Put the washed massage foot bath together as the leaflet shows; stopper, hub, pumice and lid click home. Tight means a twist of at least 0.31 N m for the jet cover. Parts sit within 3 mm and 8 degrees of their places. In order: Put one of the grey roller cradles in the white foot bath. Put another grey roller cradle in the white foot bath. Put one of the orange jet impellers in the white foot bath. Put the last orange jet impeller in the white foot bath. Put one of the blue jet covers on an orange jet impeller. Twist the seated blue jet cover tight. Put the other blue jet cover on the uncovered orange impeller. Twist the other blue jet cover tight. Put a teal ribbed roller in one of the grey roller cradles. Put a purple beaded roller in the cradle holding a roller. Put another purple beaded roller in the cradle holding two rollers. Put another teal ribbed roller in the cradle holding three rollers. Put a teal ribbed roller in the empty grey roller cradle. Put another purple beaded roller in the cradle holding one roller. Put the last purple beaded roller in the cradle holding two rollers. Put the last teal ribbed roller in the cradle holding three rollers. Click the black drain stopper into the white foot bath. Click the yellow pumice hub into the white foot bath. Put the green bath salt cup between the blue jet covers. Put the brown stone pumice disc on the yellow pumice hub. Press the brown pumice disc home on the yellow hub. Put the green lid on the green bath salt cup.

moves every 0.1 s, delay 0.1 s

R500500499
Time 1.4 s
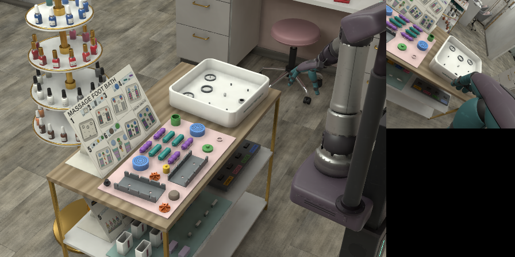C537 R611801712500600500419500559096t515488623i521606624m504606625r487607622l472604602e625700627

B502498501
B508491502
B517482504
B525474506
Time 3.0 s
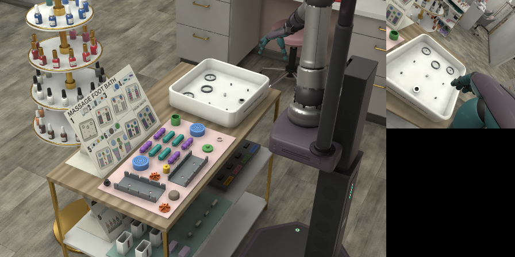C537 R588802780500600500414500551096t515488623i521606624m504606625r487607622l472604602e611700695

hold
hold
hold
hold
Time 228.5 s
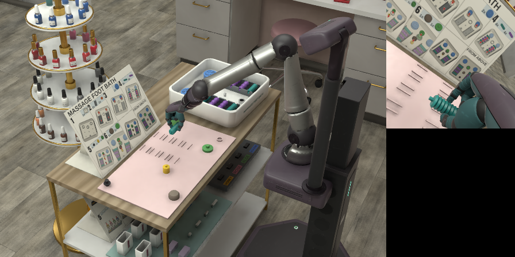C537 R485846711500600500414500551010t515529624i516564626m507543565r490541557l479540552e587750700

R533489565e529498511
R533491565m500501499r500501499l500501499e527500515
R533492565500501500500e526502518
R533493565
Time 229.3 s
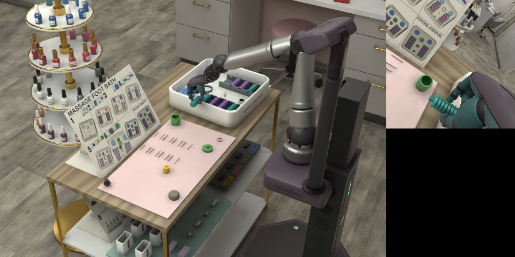C537 R507841752500600500415501553011t515529624i516564626m507545563r490542556l478542551e605750709

R534497565e526516533
R534498565500501500500e526518534
R534498565
R534499565t502512497r499501500
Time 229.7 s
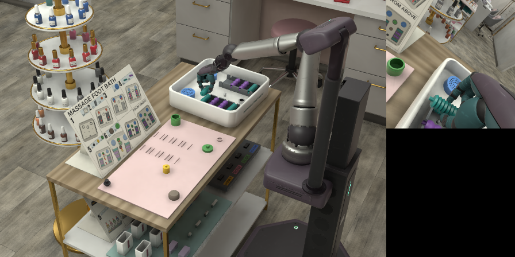C537 R518840772500600499415501553011t515529624i516564626m507545563r490542556l478542551e613755718

R534500565501501500500
R533502565
R533504564
R533508563500501500500e516532534
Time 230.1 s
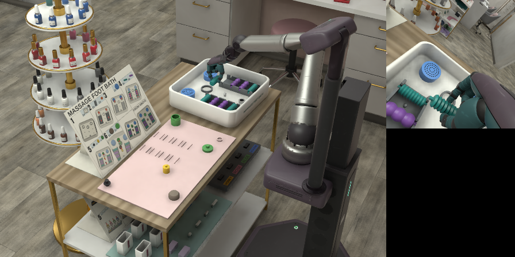C537 R529840793500600500416500554011t516528625i516564626m507545563r490543556l478542551e620762729

R532515561
R529522556
R522527541
R514528526501501500500
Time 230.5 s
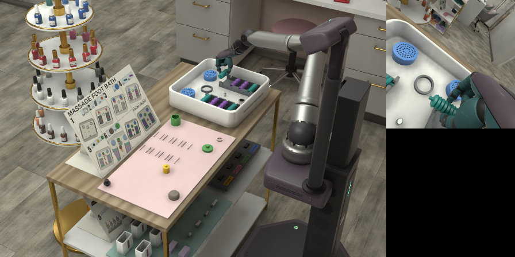C537 R538843810500600499416501554011t516528625i516564626m507545563r490543556l478542551e625772739

R507520512
R503511504
hold
hold
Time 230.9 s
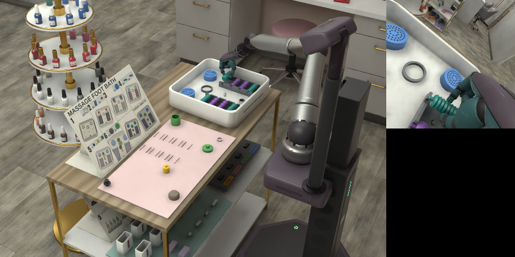C537 R543852819500600500416500555011t516528625i516564626m507545563r490543556l478542551e626778744

hold
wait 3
R500498497
hold
hold
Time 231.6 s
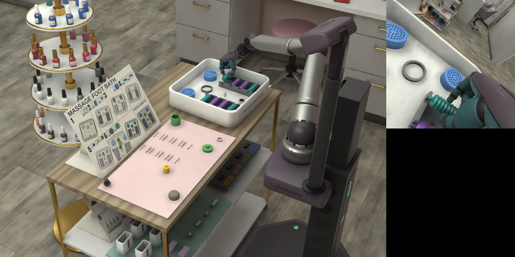C537 R543852819500600500417500555011t516528625i516564626m507545563r490543556l478542551e626778744

R500499498
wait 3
R500500499500499500500
R500502499501499500500
R500504499
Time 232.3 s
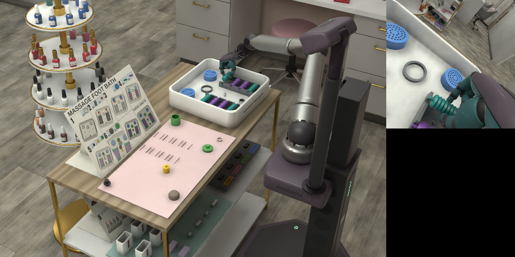C537 R543852819500600500417500555011t516528625i516564626m507545563r490543556l478542551e625778744

R500505499
R500506499
R500506499
R500506499
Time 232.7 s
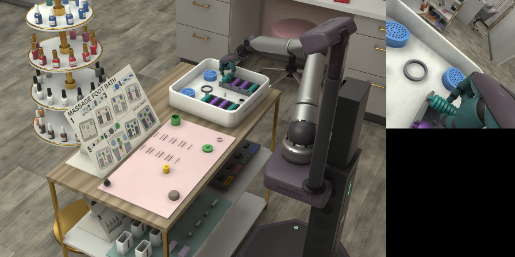C537 R543854819500600501416500554011t516528625i516564626m507545563r490543556l478542551e626778744

R500505499
R500506498
R501506498
R501506498
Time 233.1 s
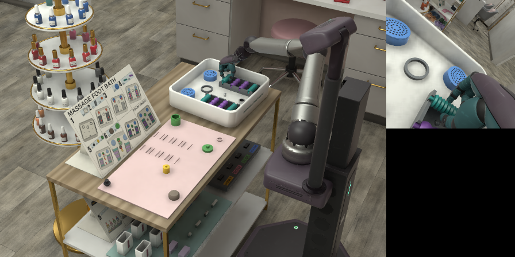C537 R543856819500600501416500554011t516528625i516564626m507545563r490543556l478542551e625779745

R501505499
hold
hold
hold
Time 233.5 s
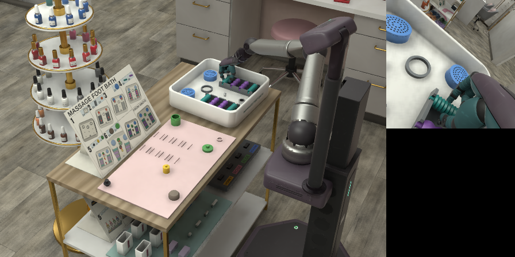C537 R543858819500600501416500554011t516528625i516564626m507545563r490543556l478542551e625779745

Rt501507498i500493498
R500499499t500501500i500499500
R500498499t500498500i500502500
R500495499t500496500i500504500
R500486498t500493500i500508500m500500502r500499501l500499501
R498474495500499500500t500495500i500506500m500499506r500498504
R489468481t500498500r500499503l501498505
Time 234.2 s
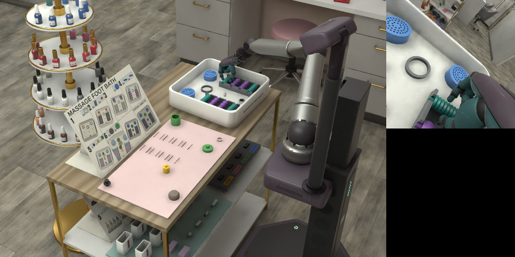C537 R543857819500600501416500554018t516524625i515569626m507545563r490542556l478541551e625779745

R478468464500497500500i500500499m499500506r500499507l501499504e493477481
R467474449500497500500m499500506e489473478
R463481442500496500500r500499504l501499503
R461486439t499501500r500500502
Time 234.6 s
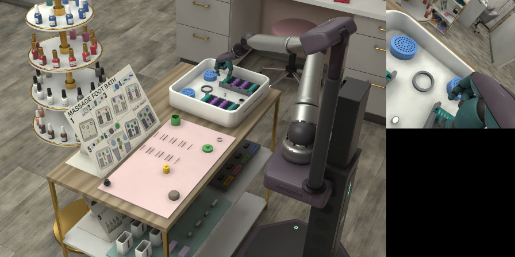C537 R537848811500600501415500553021t516522625i515572625m506544571r490540563l478540556e623773740

R461490438500497500500m500500501l501499502
R460491437500497500500m500500501r500500501l500500502
R461493437500496500500
R461494437500496500500e477483478
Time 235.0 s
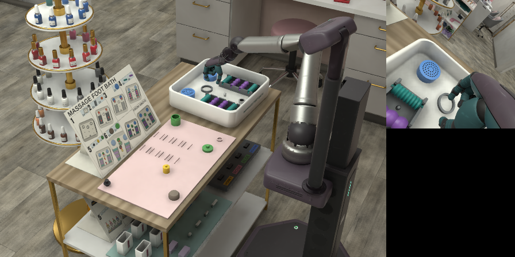C537 R523844792500600501413500550020t515522625i515572625m506543574r490540566l479538558e617764732

R461495438499496500500
R460496438499497500500
R460497438500497500500
R460497437500497500500
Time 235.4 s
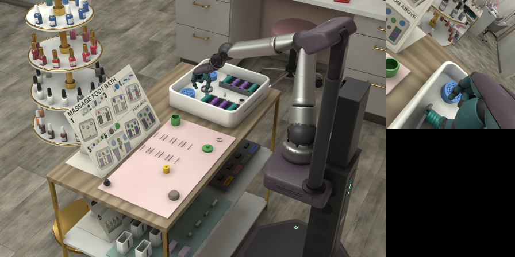C537 R512843775501600501411500546020t515523625i515572625m506543574r490540566l479539559e609758725

R461497437500496500500
R461497438500496501500
R461498438500496501500e471495483
R461498438e470498485
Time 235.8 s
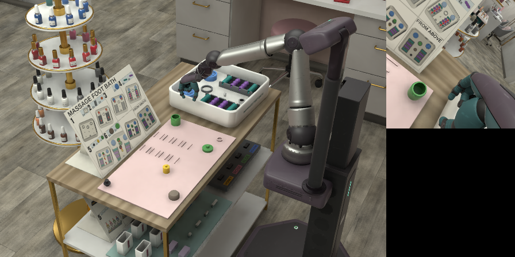C537 R496842753501600500410500543020t515523625i515572625m506543574r490540566l479539559e599755718

R460499438500497500500e469500486
R460499438500497500500
R460499438500496500500
R461499438500496501500
